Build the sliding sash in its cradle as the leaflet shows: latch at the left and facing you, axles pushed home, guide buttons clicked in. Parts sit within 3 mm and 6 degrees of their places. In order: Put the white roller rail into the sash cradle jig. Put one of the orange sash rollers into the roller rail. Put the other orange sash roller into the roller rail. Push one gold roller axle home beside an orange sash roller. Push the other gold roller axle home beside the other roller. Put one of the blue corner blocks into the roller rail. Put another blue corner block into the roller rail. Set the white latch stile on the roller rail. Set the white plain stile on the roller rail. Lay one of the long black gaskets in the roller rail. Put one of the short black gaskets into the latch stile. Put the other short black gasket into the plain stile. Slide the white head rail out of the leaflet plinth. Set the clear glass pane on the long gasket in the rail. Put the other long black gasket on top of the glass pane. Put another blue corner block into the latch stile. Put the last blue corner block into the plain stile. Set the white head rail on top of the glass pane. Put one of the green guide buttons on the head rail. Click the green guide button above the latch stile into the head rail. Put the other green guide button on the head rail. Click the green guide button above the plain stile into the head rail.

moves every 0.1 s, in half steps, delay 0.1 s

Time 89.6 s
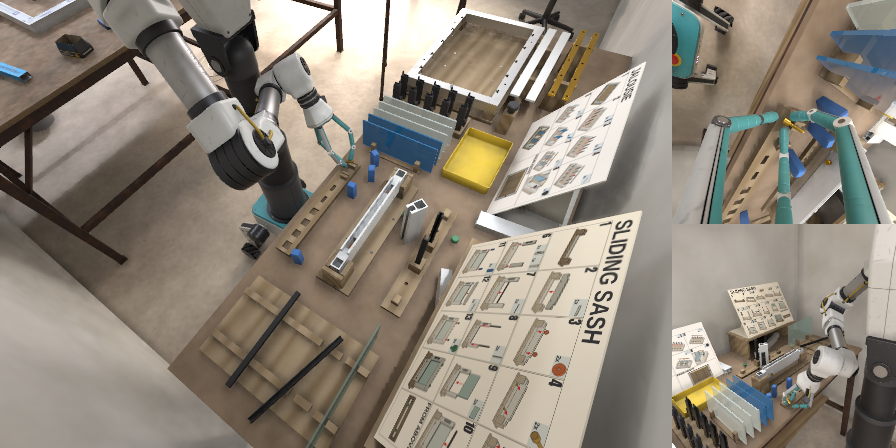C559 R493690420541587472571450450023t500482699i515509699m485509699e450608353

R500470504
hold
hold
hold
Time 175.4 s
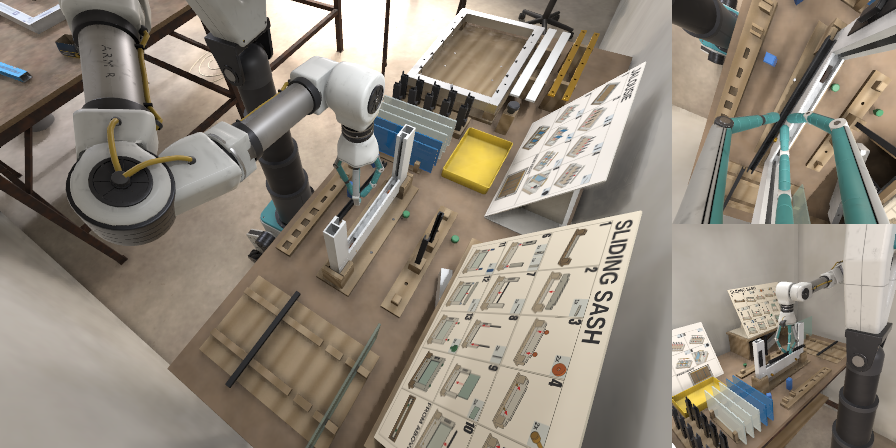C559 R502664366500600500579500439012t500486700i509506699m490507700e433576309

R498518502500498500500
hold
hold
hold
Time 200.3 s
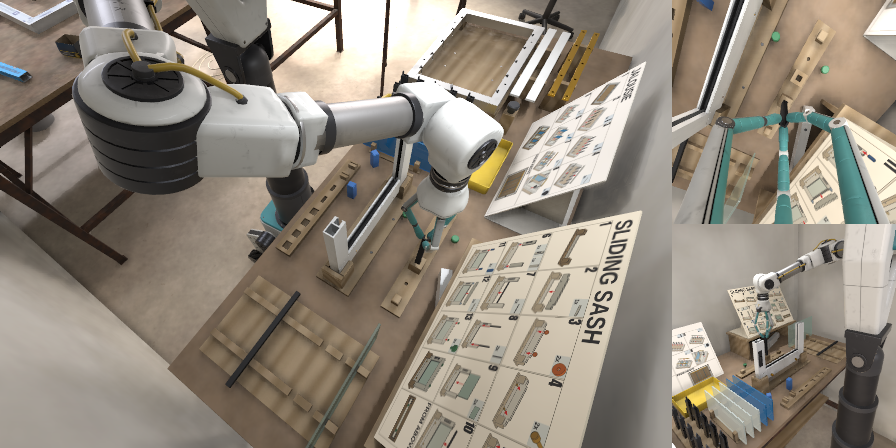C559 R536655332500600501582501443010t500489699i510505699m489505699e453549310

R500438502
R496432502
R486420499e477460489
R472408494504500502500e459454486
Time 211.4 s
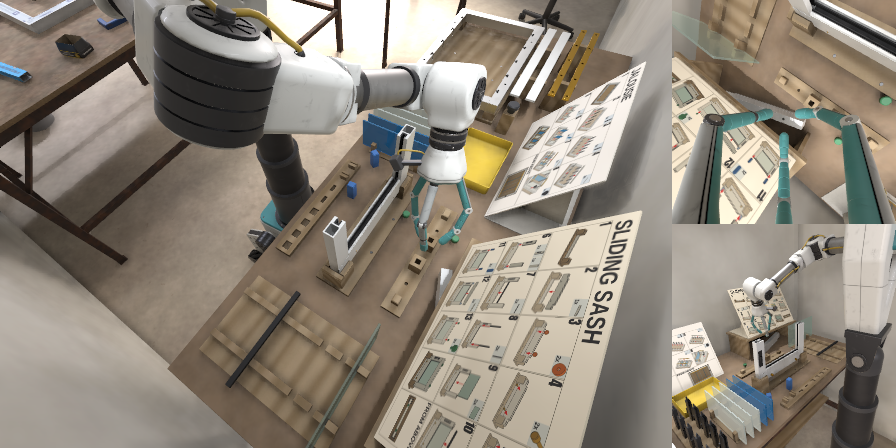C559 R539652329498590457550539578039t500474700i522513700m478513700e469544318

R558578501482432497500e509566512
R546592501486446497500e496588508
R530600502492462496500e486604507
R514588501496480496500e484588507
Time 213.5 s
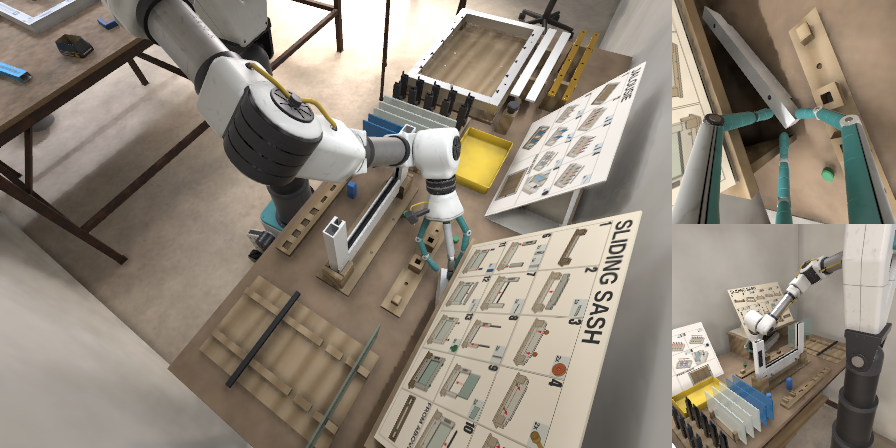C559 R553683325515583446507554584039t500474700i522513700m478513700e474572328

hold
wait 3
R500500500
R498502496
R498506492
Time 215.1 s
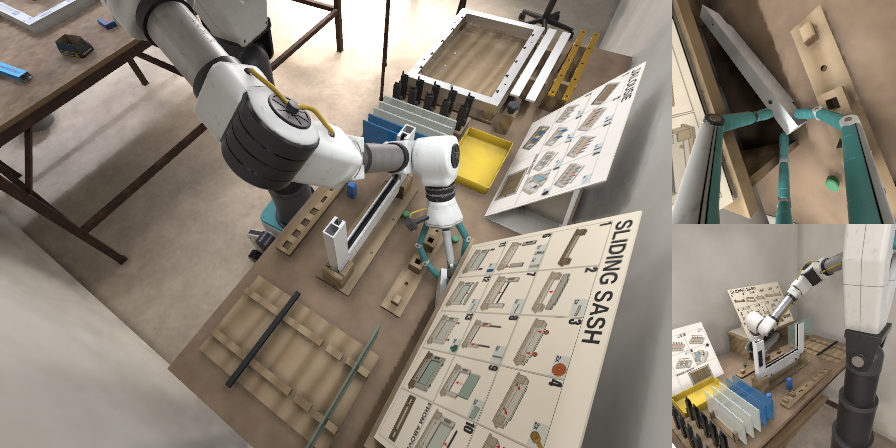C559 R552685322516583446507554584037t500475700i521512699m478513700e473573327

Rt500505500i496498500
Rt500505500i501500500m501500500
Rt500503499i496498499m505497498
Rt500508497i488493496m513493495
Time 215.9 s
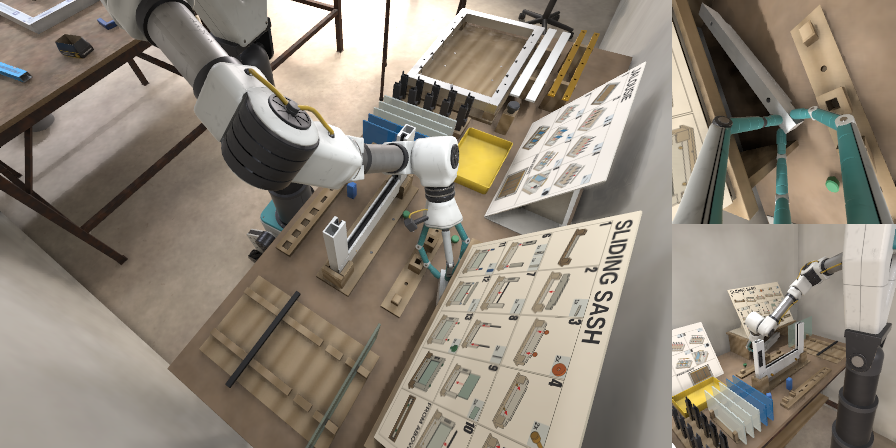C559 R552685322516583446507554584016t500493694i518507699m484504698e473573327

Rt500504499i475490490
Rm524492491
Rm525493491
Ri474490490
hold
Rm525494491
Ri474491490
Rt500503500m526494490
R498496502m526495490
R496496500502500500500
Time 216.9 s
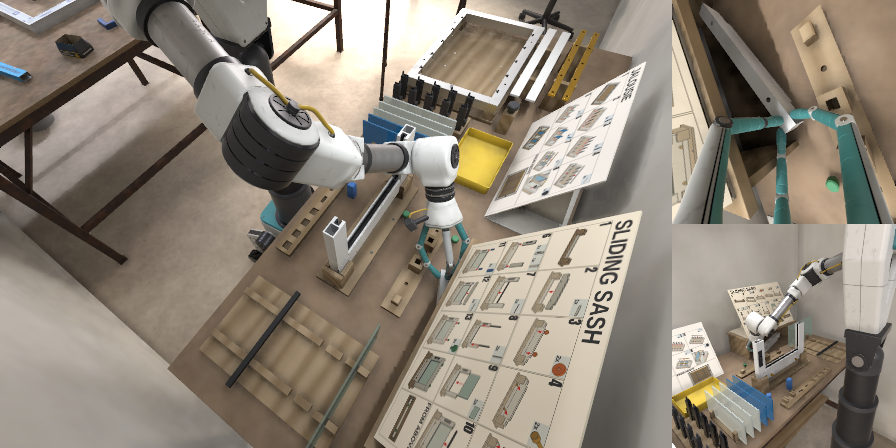C559 R552685322516583446507554584016t500493695i518507699m484504698e473573328

R492494498502502500500
R490492495504504500500
R488492495504506500500t500502500i473491490m527495490
R488492493502508500500
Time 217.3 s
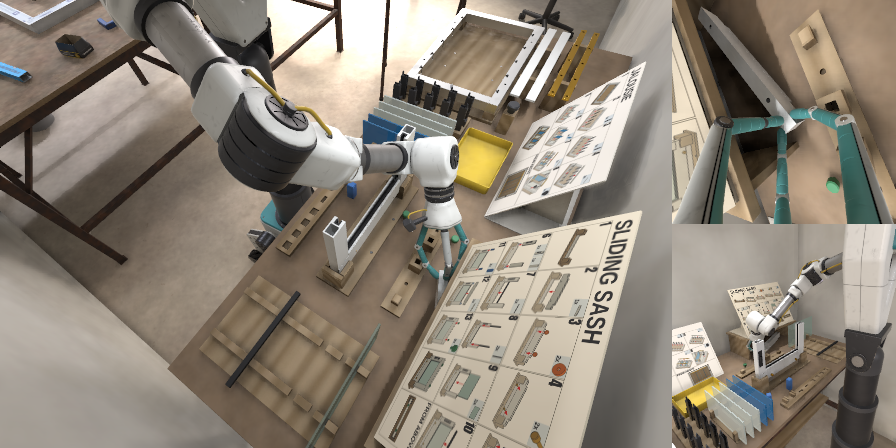C559 R551684321515583447508553585016t500493695i518507699m484505698e472573327

R488494493502510500500i472492489
R488494493500512500500
R488496493500512500500i471494489
R486498493500512500500i471495490m525492490
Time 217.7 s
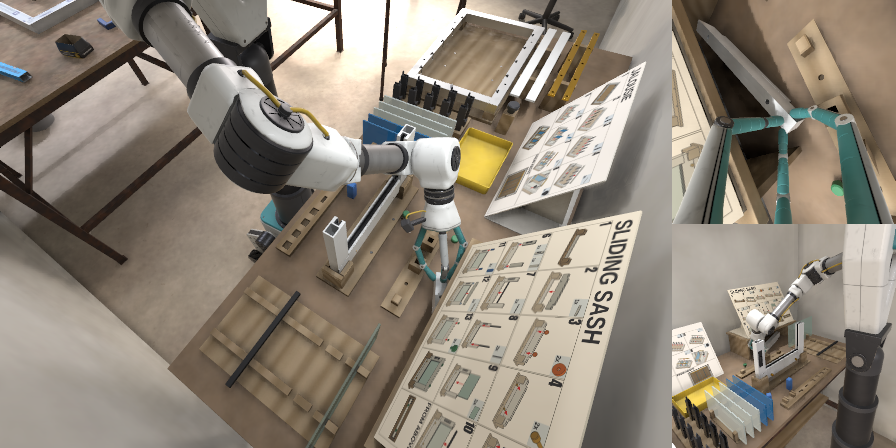C559 R549684320512584447513552584016t500493695i519506699m485507698e471572326

R488498493500512500500t500501500i471496490
R488496493500512500500i471497490
R490496495500510500500m524491490
R490496497500508500500t501500500i471498490
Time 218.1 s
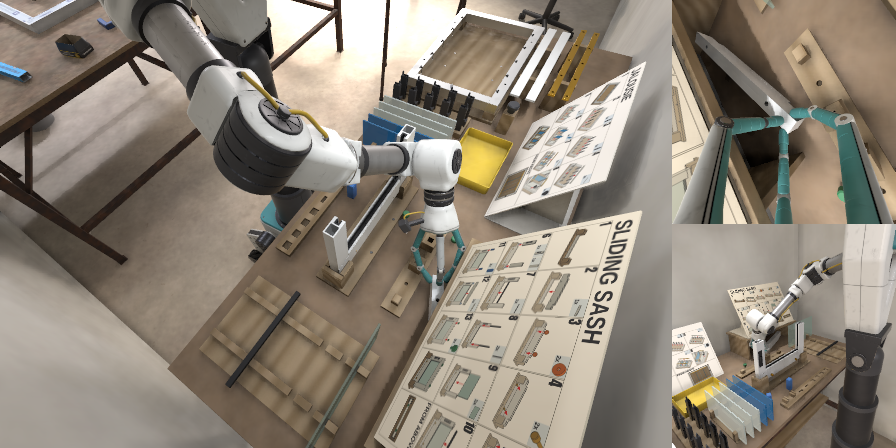C559 R546684318508584446520552583016t500493695i519506699m486508698e471573325

R492498498500506500500
R496498500i471499490m523490490
Ri468498489m524489490
hold
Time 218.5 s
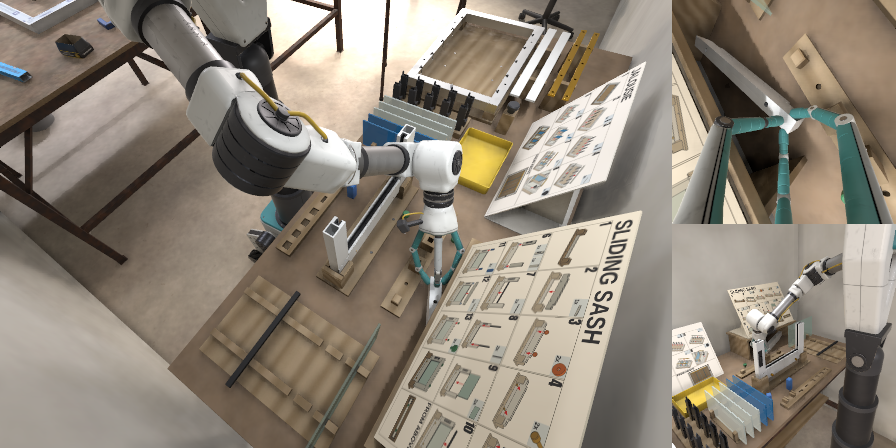C559 R545684317506584446521552583016t500493695i519506699m485507698e470573325

Ri468499489
Ri469500489
hold
hold
R496494504502506500500t501500501m524489490
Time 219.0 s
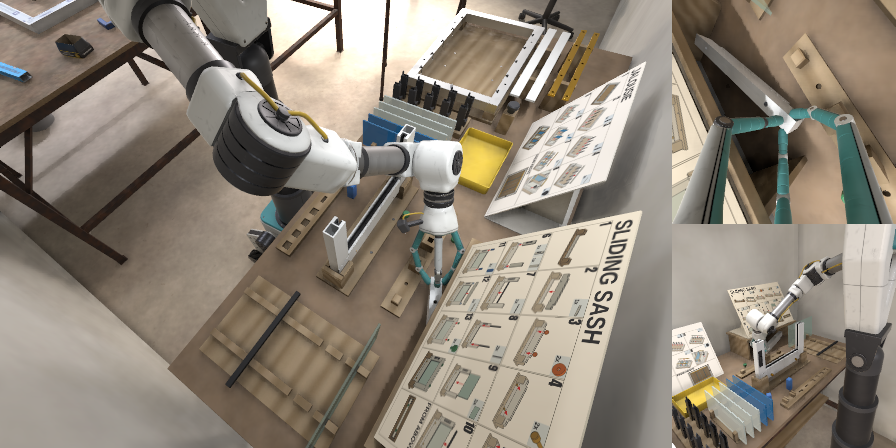C559 R545684317506584446521552583016t500493695i518506699m485507698e471573325

R494494504502510498500
R492492506502514498500i468500489m525489490
R492494504500516498500i470500489m523491491
R492494504500516500500t501500500i471500490m522491491
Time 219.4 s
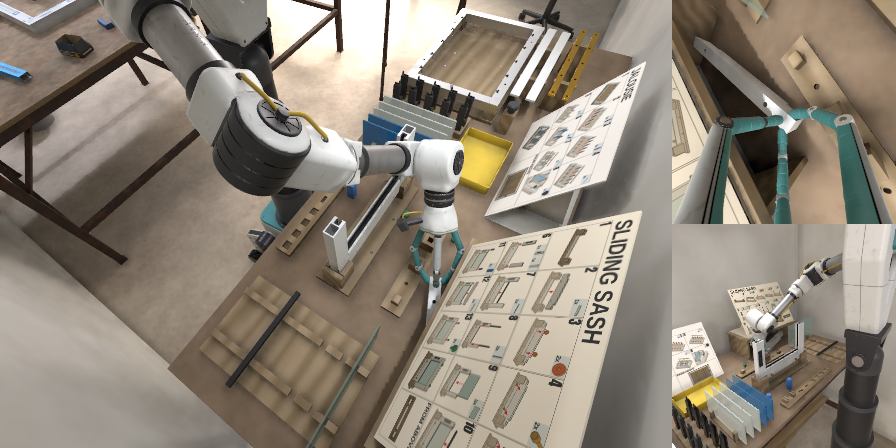C559 R545683317505584446525551582016t500492696i518506699m485506698e470573325

R490496505500516500500t501499500i473500490m522492491
R490496505500516500500i474500491m521493492
R488496505500516500500m522493492
R490496505500516500500t501501500i471498489m525491490
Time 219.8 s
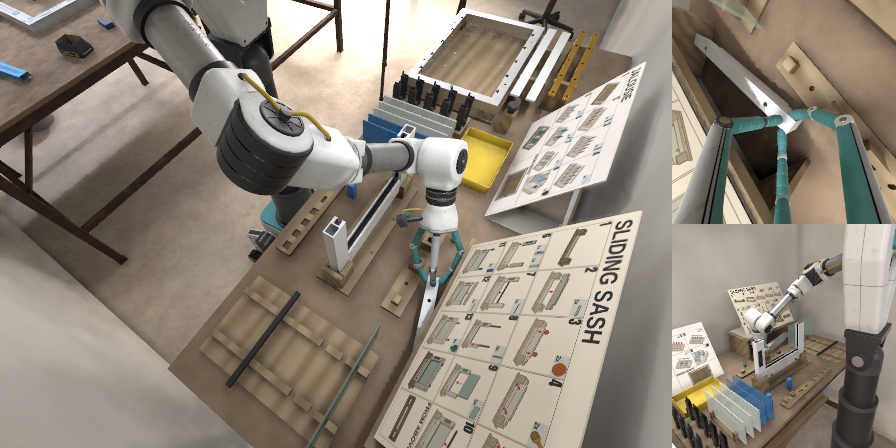C559 R543683318500584446533551579017t500491696i517506698m484506698e471574326

R490496505502516500500t501502500i470498489m526490490
R492496504500516500500
R492496504500516500500
R494498506500516500500i470499489
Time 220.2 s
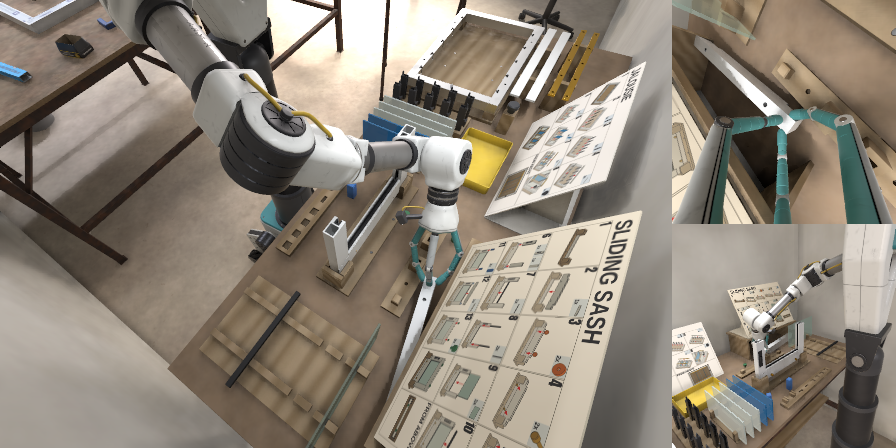C559 R541683318495584446540551576016t500492696i517506698m484506698e472575327

R496498504500514500500i471500490m524491491
Re508498506
R496496502t501501500i472500490
hold
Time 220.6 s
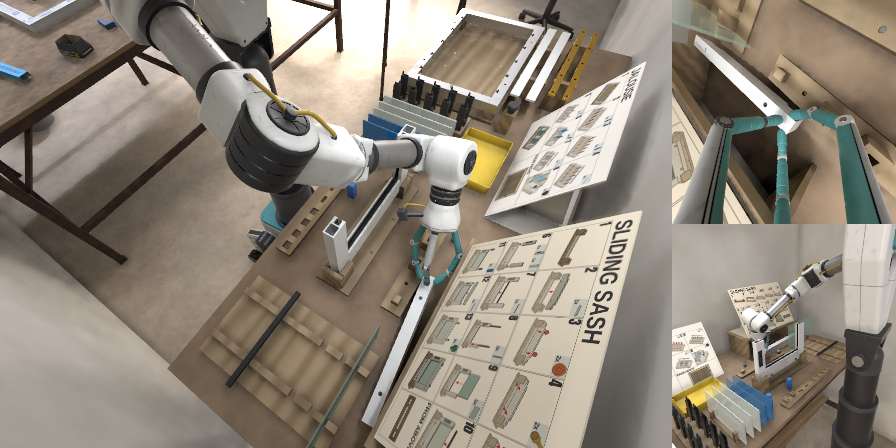C559 R540683318490584447546551573016t500492696i517507698m483506698e473575328

Rt501500500m523492492
Ri473499491
Ri474499491
Ri473499490m524492491
Ri472499490m525491491
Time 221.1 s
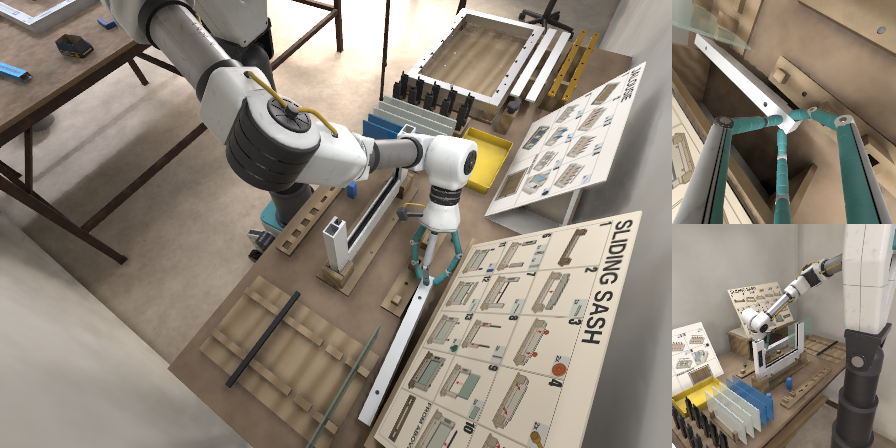C559 R540683318490584447546551573016t500492696i517507698m483506698e473575328

Rm525491490
R500498502t500501499i471498489
R498498498
R496500496m526491490
R494500492
R491502490498500502500
R491504488t500501500m525492490
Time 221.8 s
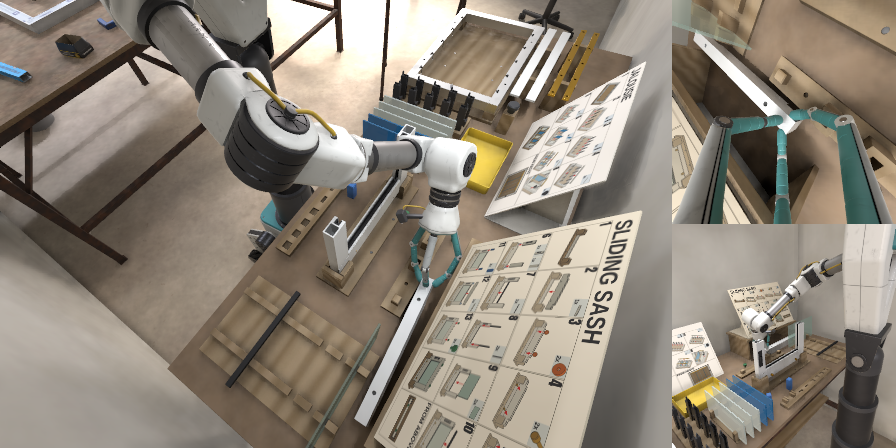C559 R539683317490584447546551573016t500492696i516507698m483505698e473575328

R491504490496498502500i470498489m526492490
R491506490
R494504492498496502500
R494504494498498502500i471497489m526493490
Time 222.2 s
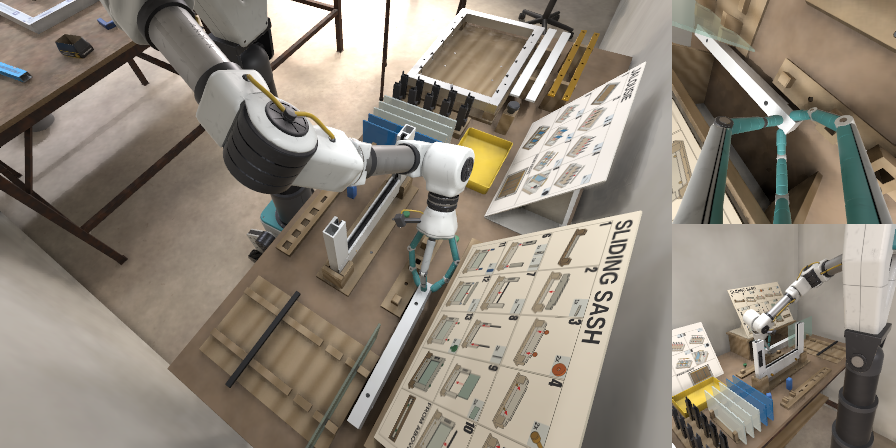C559 R538685315490583445544553572016t500492696i516508698m483505698e472575328

R496502498
Rm527494490
hold
Rt500500501
R498500500500500500500i472496489
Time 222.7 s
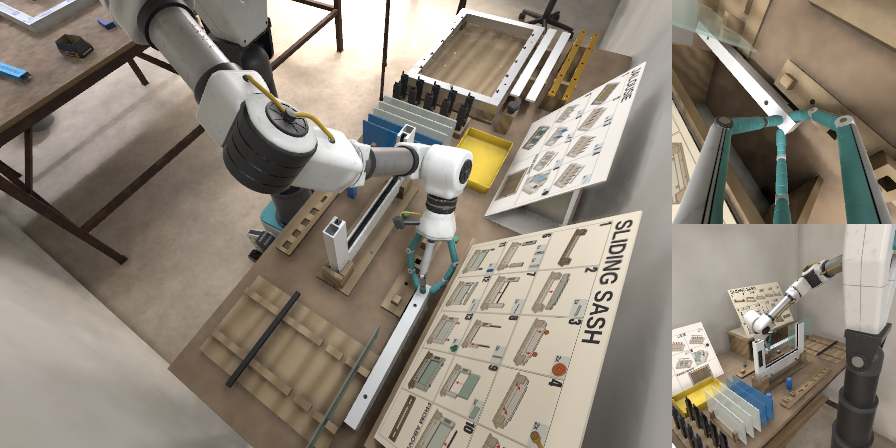C559 R538685314490583445543554572016t500492696i516508698m483505698e472576328

Rm527495490
Rm528495490
R498500502
Ri472495489
hold
R498500502500500500500i480494492m520494493
Ri493499498m507499498
Ri500501500m500501500
Rt500499500i501501500m499501500
Rt500498500i501502500m499501500
Rt500497500i502502500m499501500
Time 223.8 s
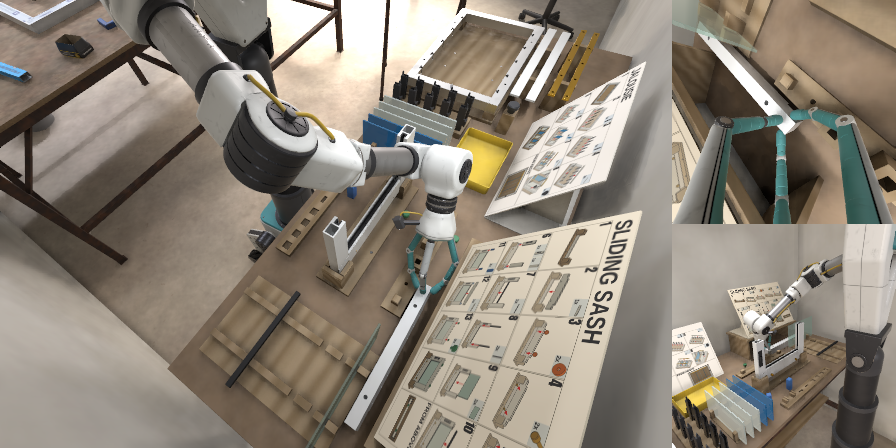C559 R538685314490582444543554572020t500491696i517508698m480506698e472576328

Rt500490501i505504500m496504500
Rt500485502m496507500
Rt500487503i503502501m496509501
Ri501501501m499504501
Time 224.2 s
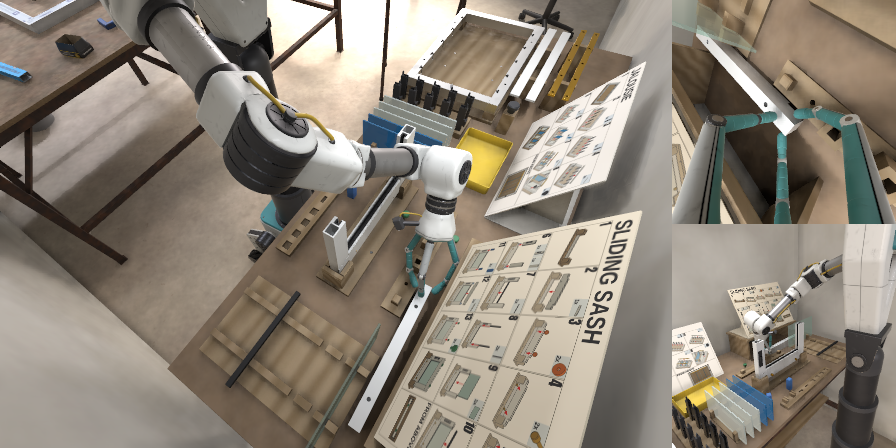C559 R537685314489582444543554572036t500478698i522512699m476511698e472576328

Rm502500501
hold
Rm502499500
R500498502
R502498500
hold
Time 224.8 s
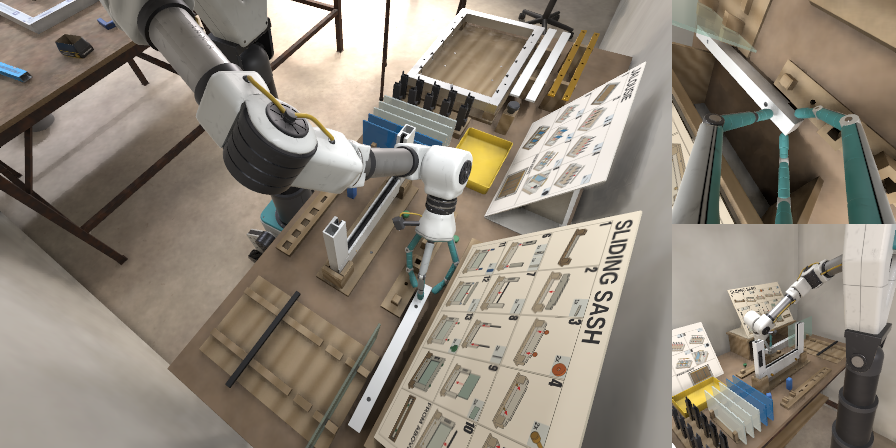C559 R538685314490582444543554572039t500474699i523512699m478513699e472576328

hold
R502496502
hold
R502496500
R502498500
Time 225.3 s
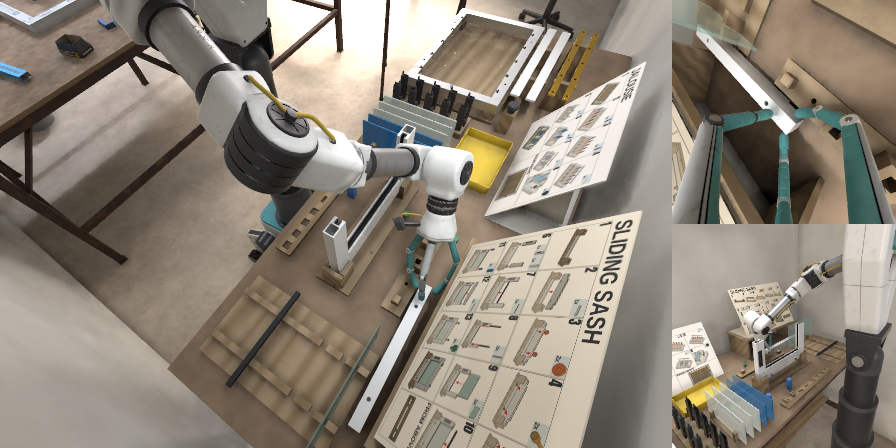C559 R538685313490583444543554572039t500474699i523512699m478513699e472576328

hold
R500498504
R502494508
R505492514
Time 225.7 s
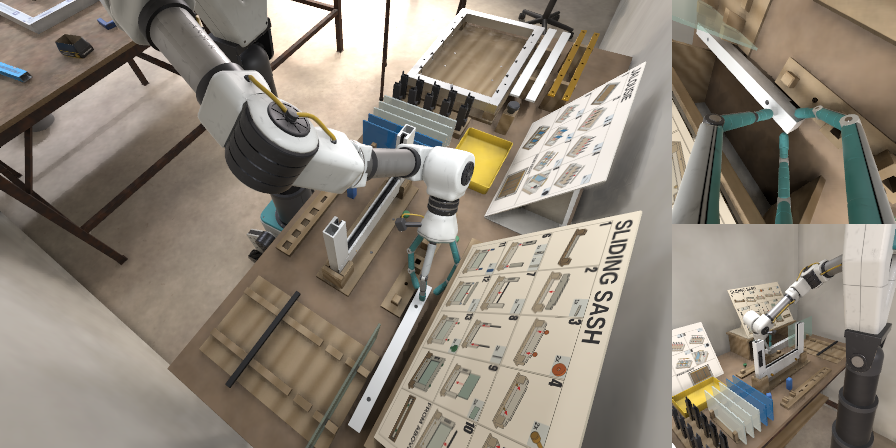C559 R539685313490583444543554572039t500474699i523512699m478513699e473576328

R509490518
R509490520
R503486520
R497480520
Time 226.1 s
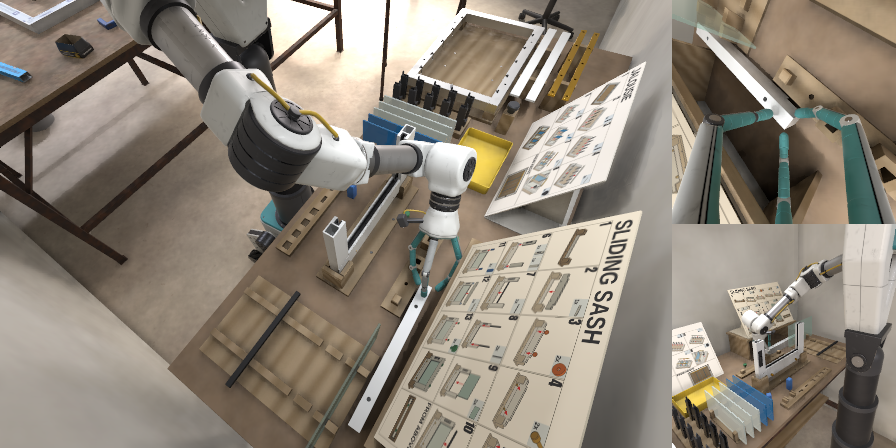C559 R540684316490583444543554572039t500474699i523512699m478513699e474576329

R485468523
R477456523
R469448524e482468473
R469448522
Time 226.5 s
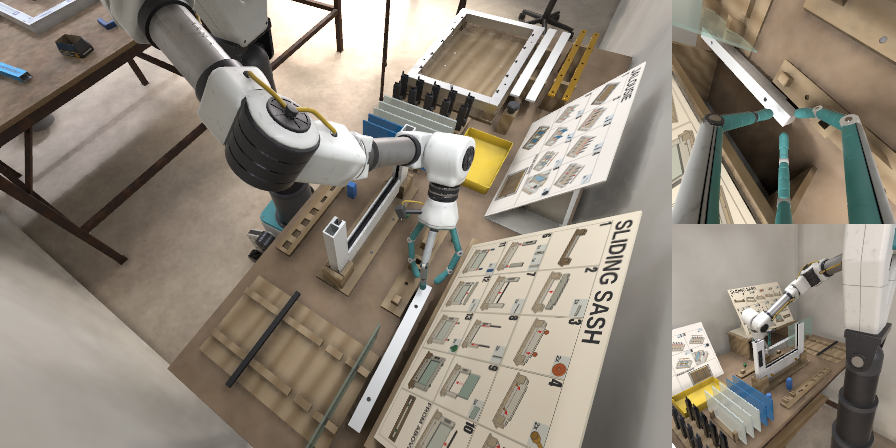C559 R538680319490583444543554572039t500474699i523513699m478513699e473574327

R479462515
hold
hold
hold
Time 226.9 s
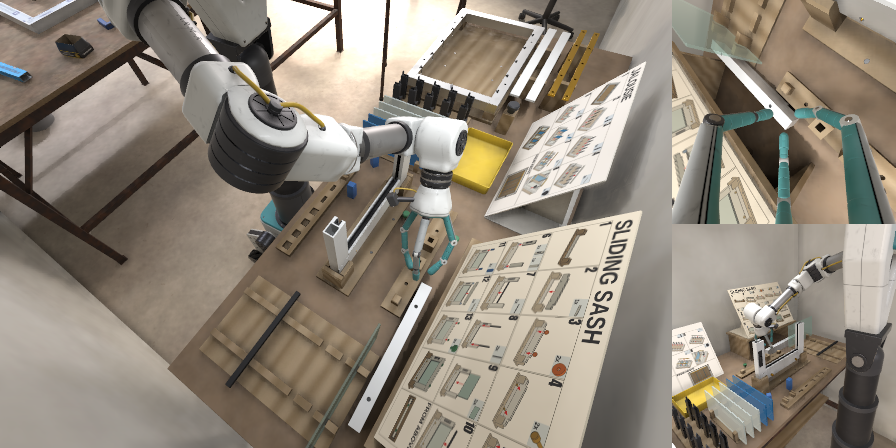C559 R534673321490583444543554572039t500474699i523513699m478513699e470570324

hold
R498480504
R498460502500498500500
R494430494502494500500
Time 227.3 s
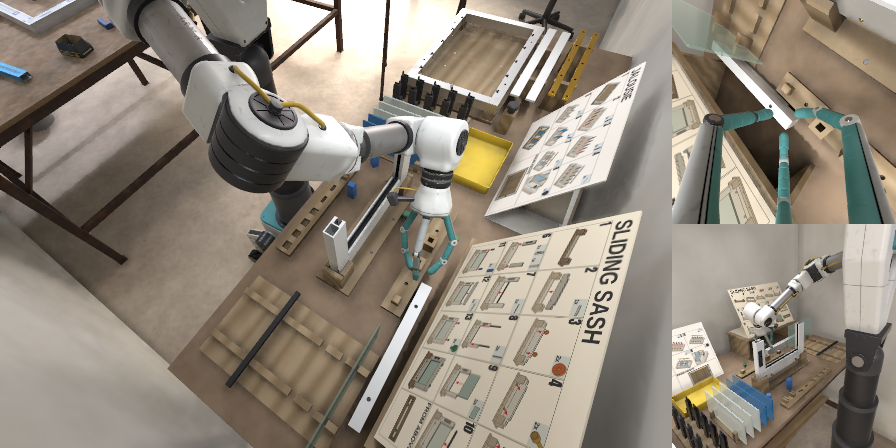C559 R534673321490582444543554572039t500474699i523513699m478513699e470569324

R483410481504488500500
R464406458512472499500
R444418433518456499500e371424417
R429440412524444501500
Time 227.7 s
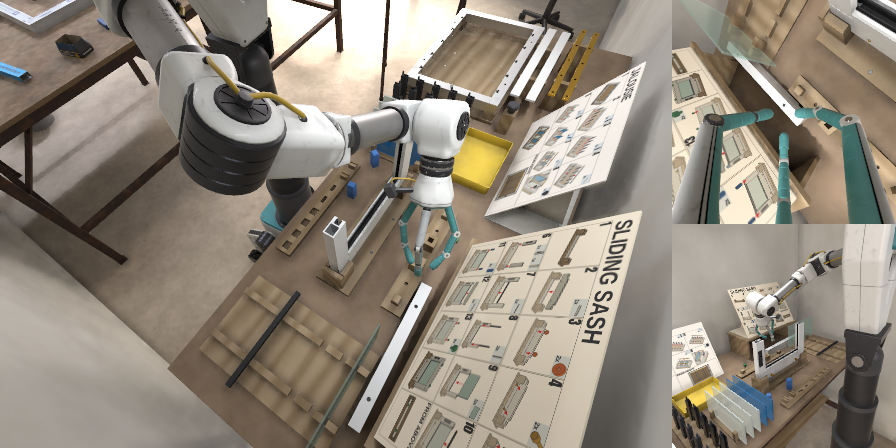C559 R532660318494584446538552577039t500474699i523513699m478513699e463561317

R422458402526436503500
R420468398528434506500
R422470398527432509500
R424472398527432511500
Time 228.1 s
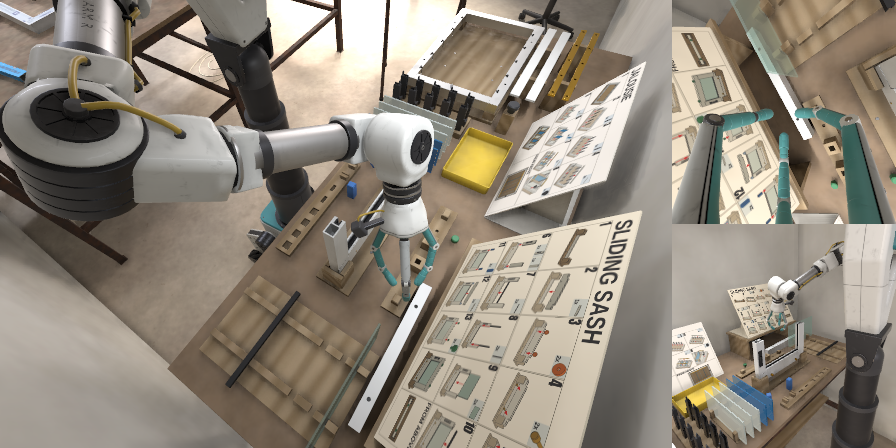C559 R521652303510591460507539592039t500474699i523513699m478513699e434550304

R426472398525432513500e381462493
R428472396523432515500
R428472396521430517500
R428472396519430521500
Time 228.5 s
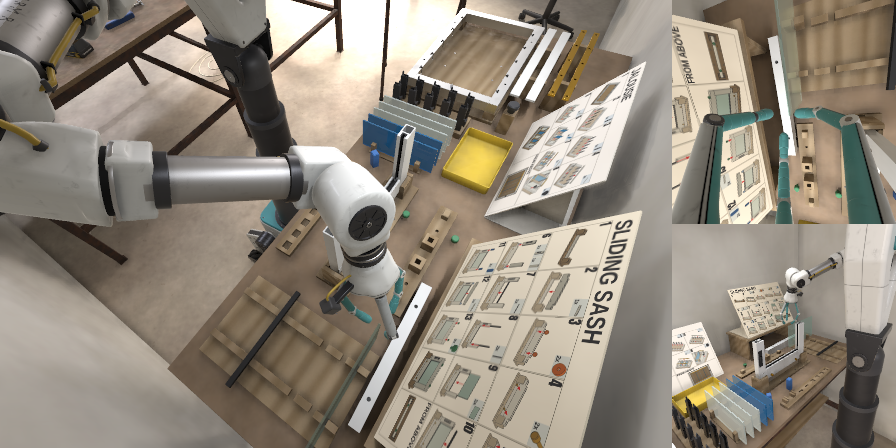C559 R508648286515597480467524591039t500474699i523513699m478513699e412544302

R430474398517430523500
R435480403513432523500
R439492415511438521500e534494498
R455512440507456518500
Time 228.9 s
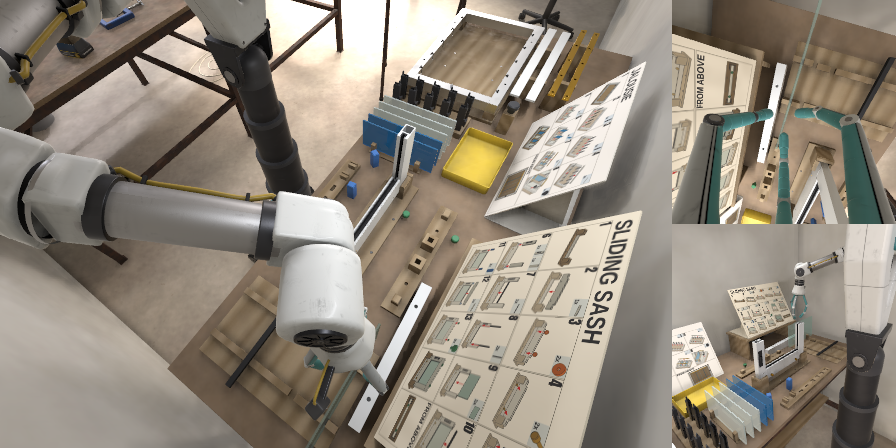C559 R495645268508600496431508572039t500474699i523513699m478513699e408542302

R474524467503474510500
R487524489500488506500
R496512498
hold
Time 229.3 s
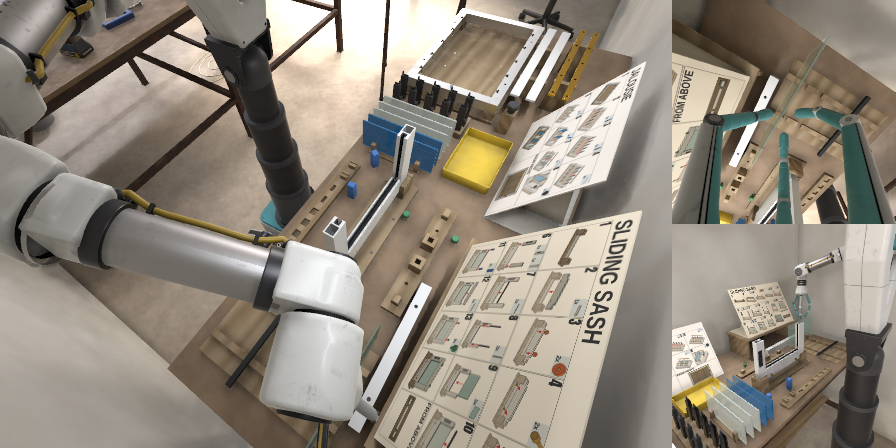C559 R489648260500600501417500556039t500474699i523513699m478513699e413542302

hold
hold
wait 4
R500494504
hold
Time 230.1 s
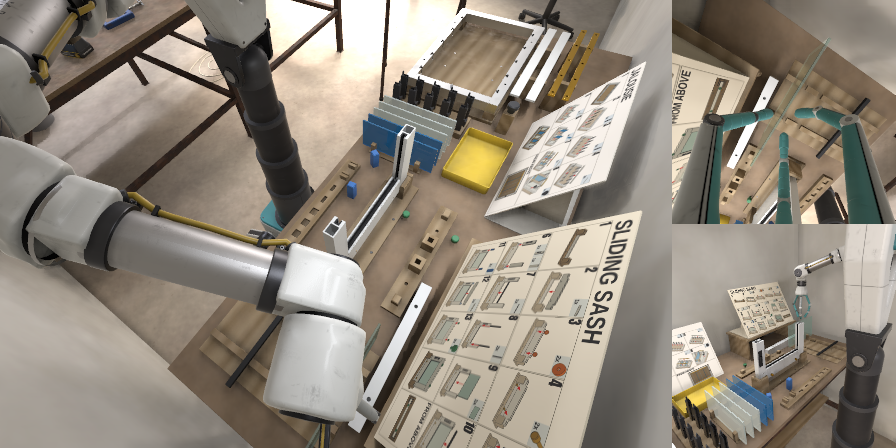C559 R489649260500600500417500556039t500474699i523513699m478513699e413542302

hold
hold
R498502504t500503500i497499500m502499500
R498508504t500505500i496498500m504498500
R496514504t500505500i496498500
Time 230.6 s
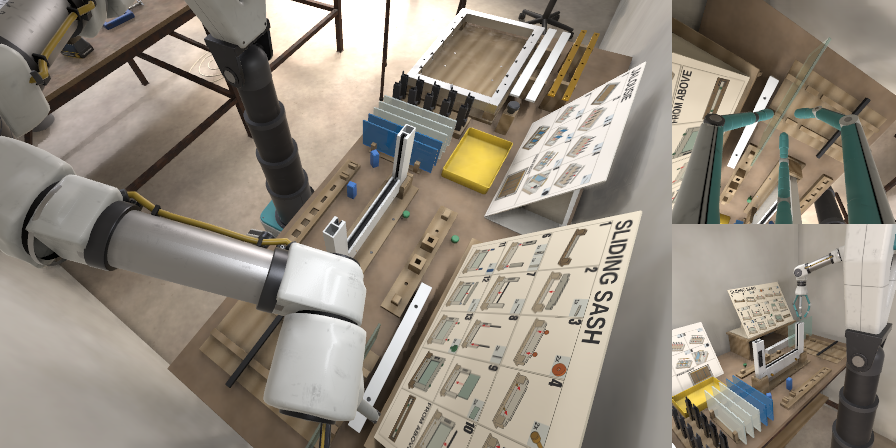C559 R489649260500600500417500556034t500477699i520512699m479512699e413542302

R496516502t500505500i496498500m504498500
R496520502t500504500i496498500m504498500
R498526504t500501500i499499500m501499500
R498532504t500506498i492496497m508495497
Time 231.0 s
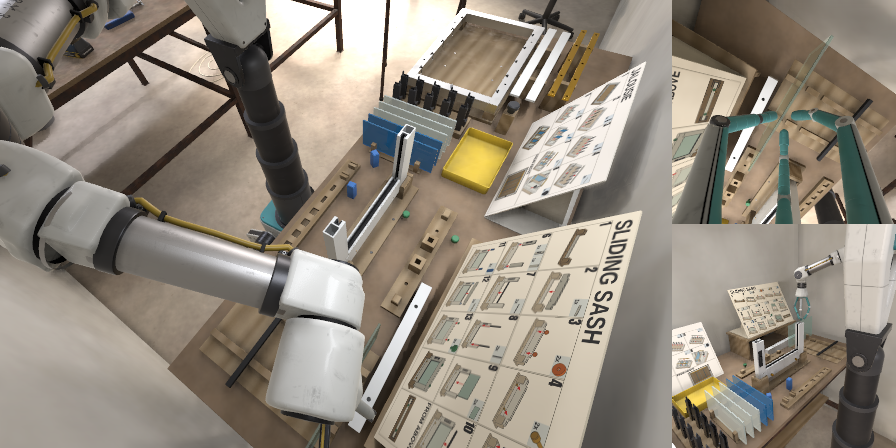C559 R489652260500600500417500556024t500482699i516509699m484510699e414543302

R498536504t500501500i498499500m502499500
R498526504t500505498i493496498m507496498
Rt500510497i488493496m512493496
Rt500498501i502501501m498501501
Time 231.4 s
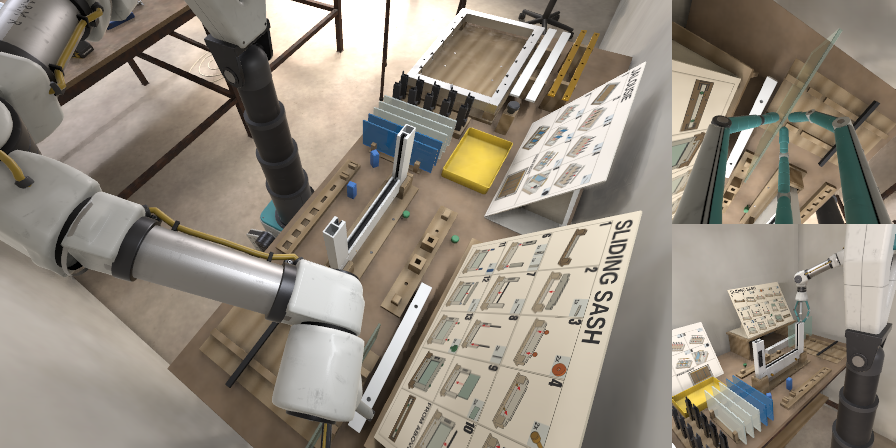C559 R489658260500600500417500556008t500488697i508505697m492505697e416546302

hold
Rt500493503i510505504m490505504
Rt500501500i500500501m500500501
R500496502t500505500i496498500m504498500
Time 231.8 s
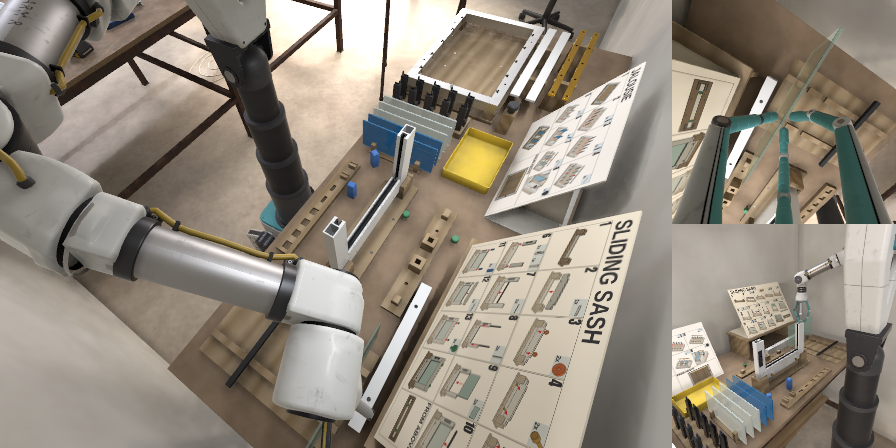C559 R489658260500600500417500556022t500483700i515509700m485509700e416546302

Rt500506499i495497499m505497499
Rt500505500i495497500m505497500
Rt500505500i496497500m504497500
Rt500504500i496497500m504498500
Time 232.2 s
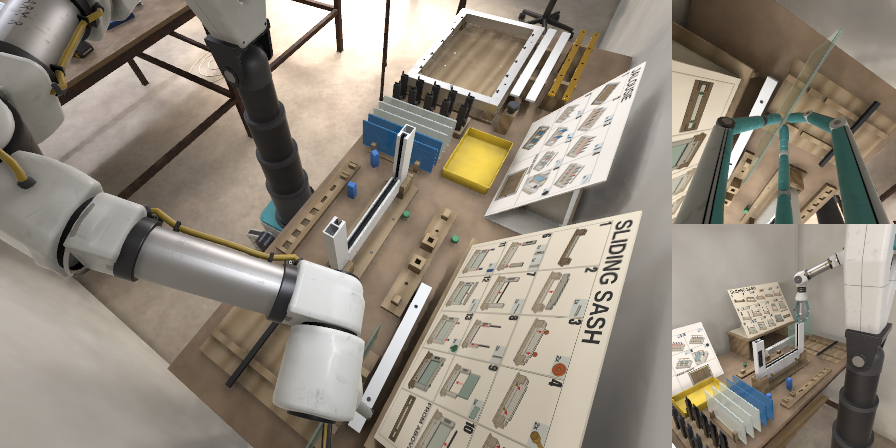C559 R489658260500600500417500556009t500489699i509506700m491506700e416546302

Rt500499500i495497500m500500499
Ri495497499
Ri494496499
Rt500510497i490493495m511493496
Rt500519493i481488490m521488491
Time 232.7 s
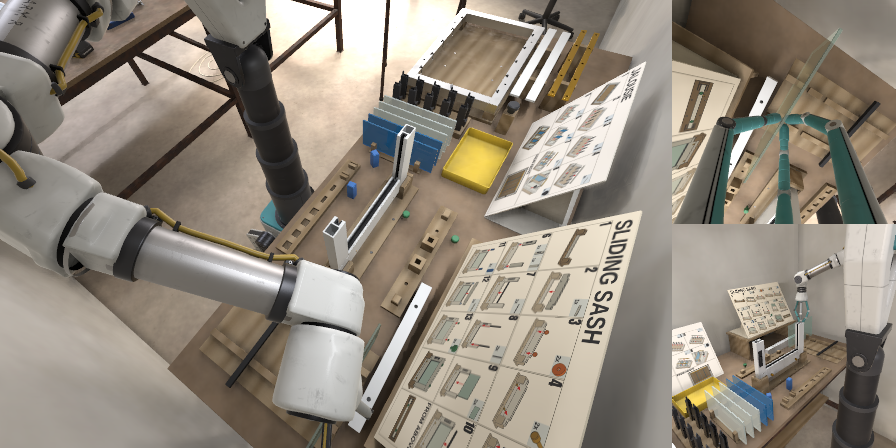C559 R489658260500600500417500556006t500488700i505504700m491505699e416546302

Rt500524490i474484485m527484487
R500496504
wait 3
R500492504
R500490504
R500484504
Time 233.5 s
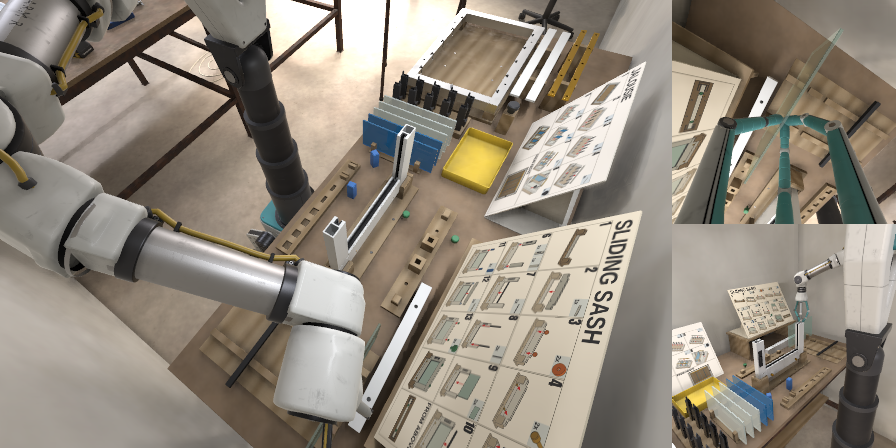C559 R489658260500600500417500556000t500492699i503504699m496504698e416546302

R498476504
R498462504
R498452506
R501440510e488480499
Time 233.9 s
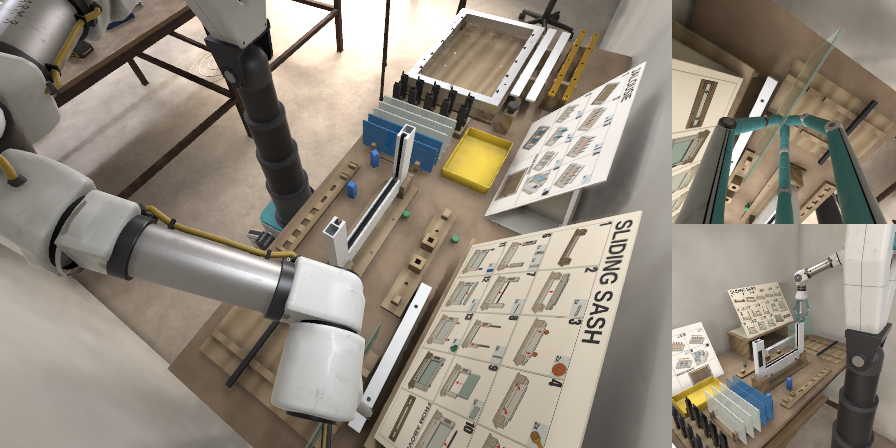C559 R489654260500600500417500556000t500492699i503504699m496504698e414545302

R501432518e486476501
R504426530e482474501
R506424544
R511422559
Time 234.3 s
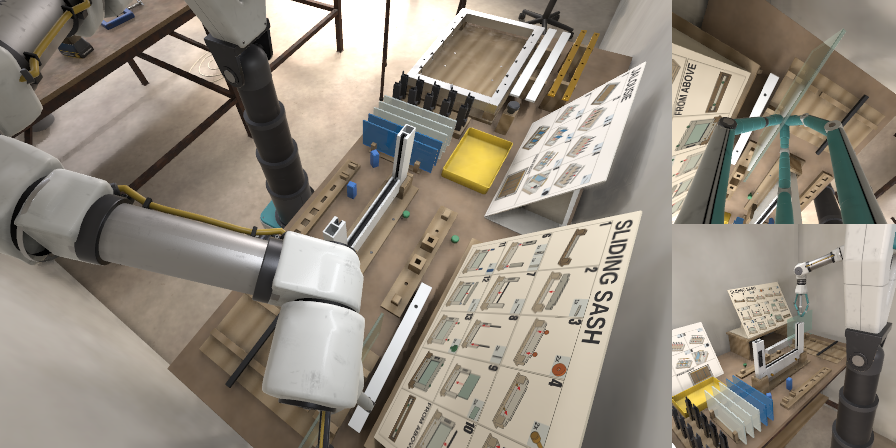C559 R490645263500600500417500556000t500492699i503504699m496504698e411541302

R514424573498500500500
R517426589498500502500
R520428601
R522430613498500502500e494478502
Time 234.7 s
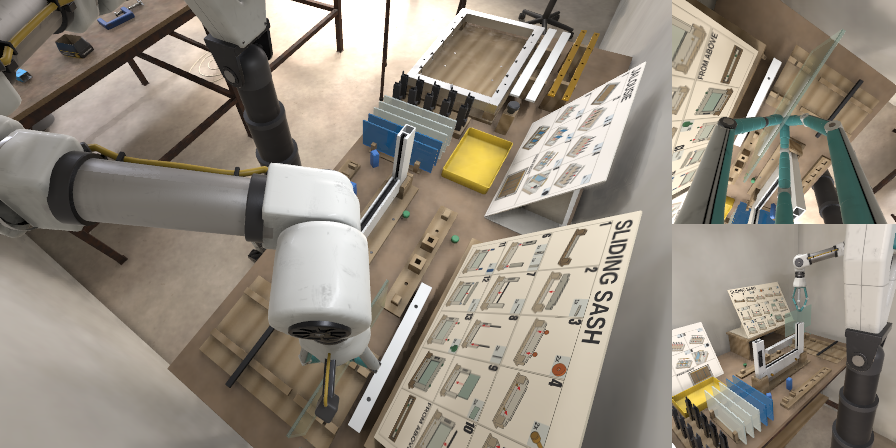C559 R492633275500600499417500556000t500492699i503504699m496504698e407538302

R523432619498500502500e500476502
R523432621498500502500e508474502
R523434623e516476501
R523434623498500502500e520478501
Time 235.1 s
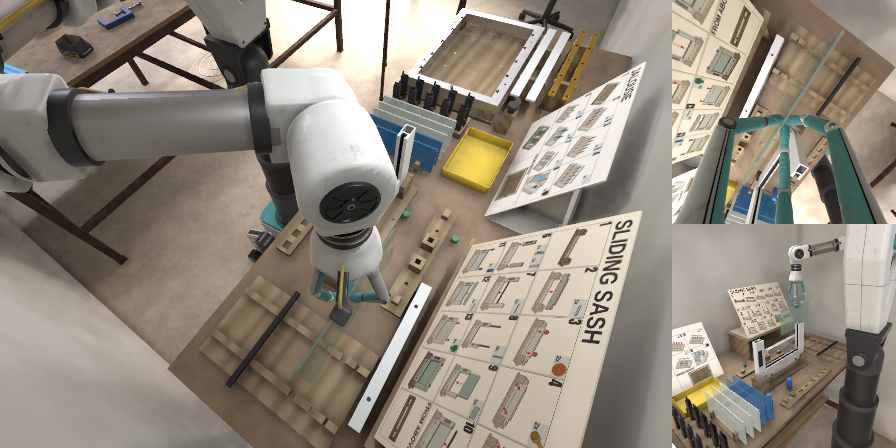C559 R496622295499600497417501556000t500492699i503504699m496504698e406534303

R525434623e530472502
R523436621498500502500e534472502
R523436621e544464506
R523436623498500502500
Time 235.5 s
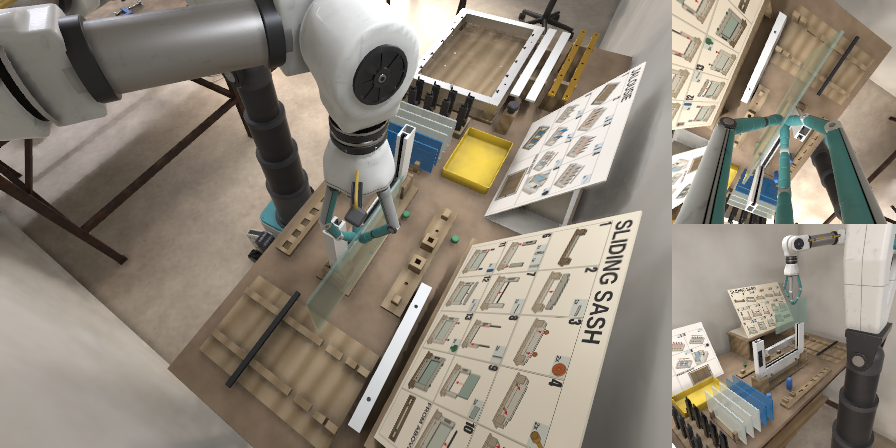C559 R500612315498600496417501556000t500492699i503504699m496504698e411529303

R523436623
R523436621498500502500
R523438621e563454517
R522444615498500502500e565452520
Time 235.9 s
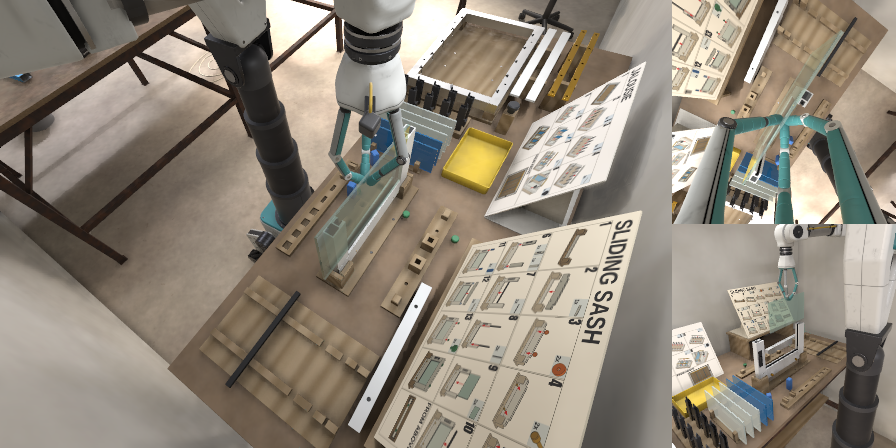C559 R505600338497600494417501556000t500492699i503504699m496504698e424520305

R520454609e565454524
R518466599500500502500e559464523
R515476587500500502500e553472521
R512488569
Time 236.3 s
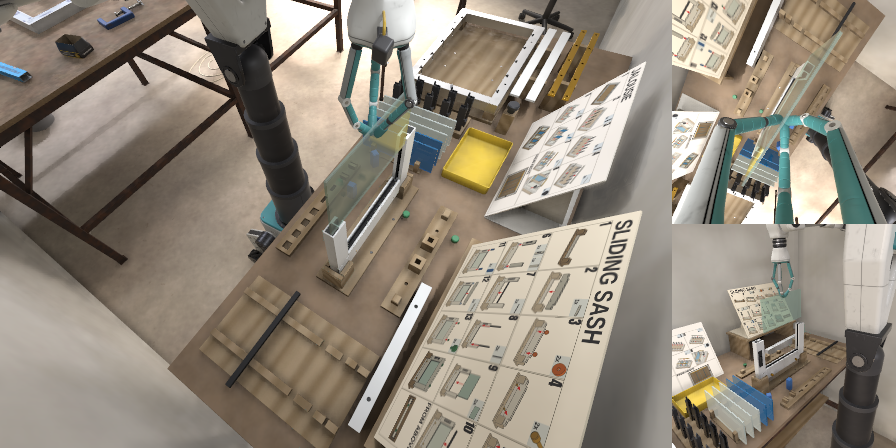C559 R508594355496600493417500556000t500492699i503504699m496504698e436512310

R509498552
R506504536
R501506524
R501506514
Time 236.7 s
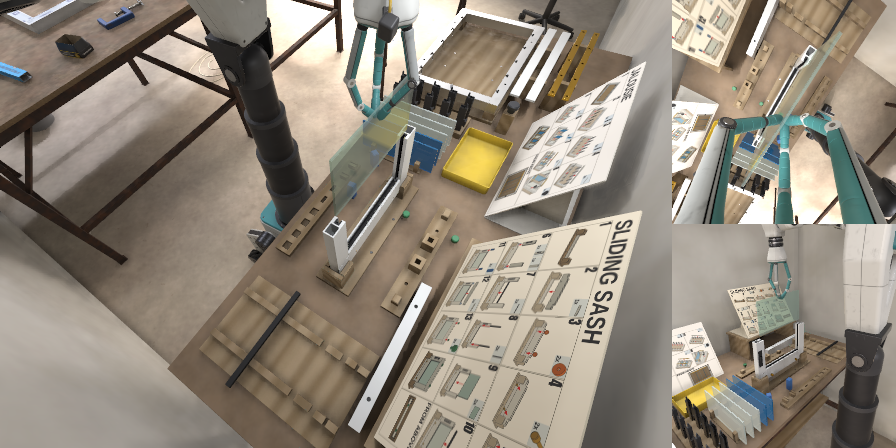C559 R510595362495600493417500556000t500492699i503504699m496504698e441511311

hold
R500500504
hold
R498496504
